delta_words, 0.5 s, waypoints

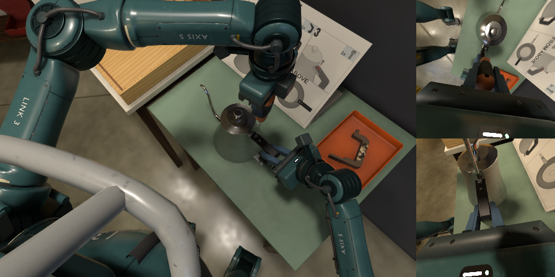R 96 660 238, -54 61 59, 74 0 67, 22. L 64 468 276, 0 100 0, 62 0 79, 31. Base. Camera 782, -10 91 40, 99 11 0

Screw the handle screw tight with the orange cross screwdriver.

R right 0 tipaway 0 close 21 L left 2 down 5 near 1 tipaway 0 close 30 B500500500
